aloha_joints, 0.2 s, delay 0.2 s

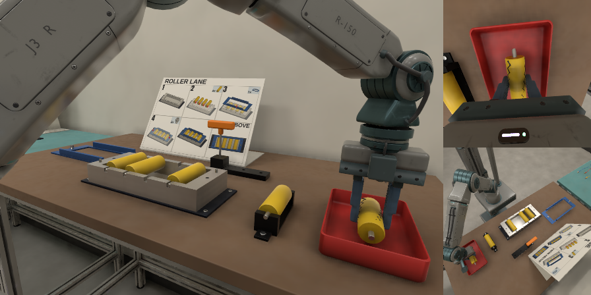R joints 41 36 -11 81 7 64 -48, 451 -431 33, 0 0 -100, -7 -100 0, 35. Torso joints 393. Base. Camera -3 -352 239, 90 38 -24, 39 -92 2
[0.712, 0.633, -0.189, 1.407, 0.125, 1.119, -0.846, 0.32, 0.393, 0.000, 0.000, 0.000]

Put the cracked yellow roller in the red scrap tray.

[0.713, 0.641, -0.187, 1.419, 0.126, 1.097, -0.848, 0.23, 0.393, 0.000, 0.000, 0.000]
